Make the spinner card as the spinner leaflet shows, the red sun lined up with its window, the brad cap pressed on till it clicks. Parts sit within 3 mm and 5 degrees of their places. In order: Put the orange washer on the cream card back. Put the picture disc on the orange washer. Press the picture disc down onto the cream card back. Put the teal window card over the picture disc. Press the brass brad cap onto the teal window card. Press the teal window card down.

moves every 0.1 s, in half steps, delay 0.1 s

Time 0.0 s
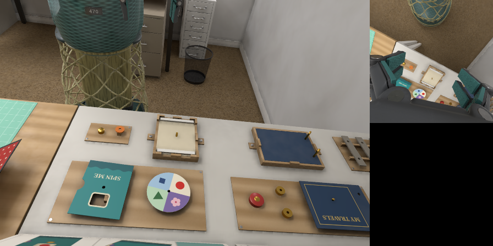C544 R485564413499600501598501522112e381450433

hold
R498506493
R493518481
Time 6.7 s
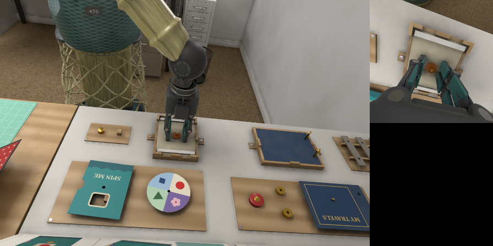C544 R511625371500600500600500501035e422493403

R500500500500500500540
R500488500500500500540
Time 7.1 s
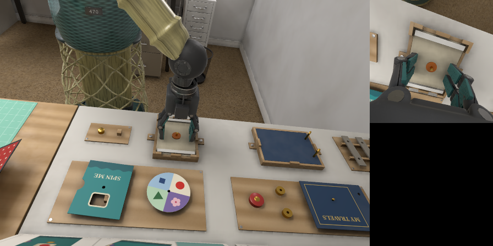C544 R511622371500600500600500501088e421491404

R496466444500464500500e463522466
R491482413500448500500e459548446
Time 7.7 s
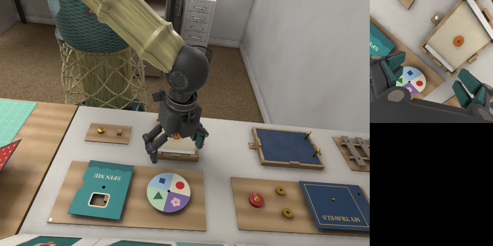C544 R509618343500600500583500556112e411508389

R493524401498440499500
R493528423497452500500
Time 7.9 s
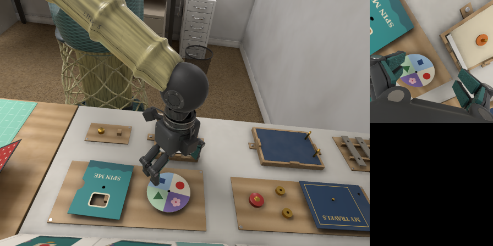C544 R508621333500600501568499574112e410516385

R495530451497468500500
R500522476497484500500e501530490
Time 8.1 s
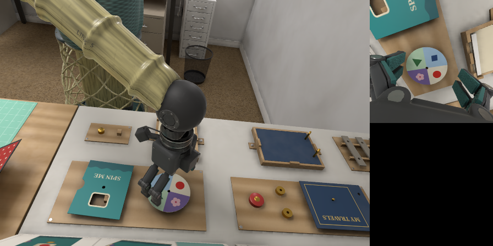C544 R507624327500600501557499582112e411522383

R501510493
hold
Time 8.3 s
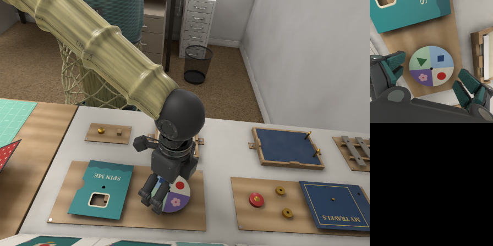C544 R507626325500600500556500583112e411524382

hold
R500498500
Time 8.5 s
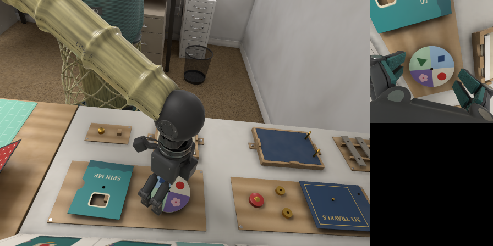C544 R507625326500600500556500583112e411523382

hold
R500502500
R503510500
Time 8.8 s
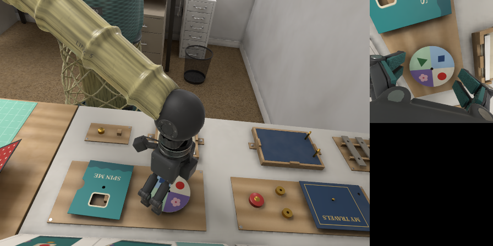C544 R507626326500600500556500583112e410523382

R506516500
R504518501
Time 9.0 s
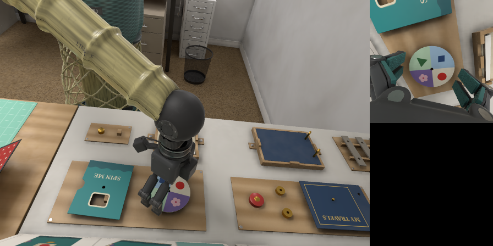C544 R508627326500600500556500583112e411525382

R502512501
R500506500
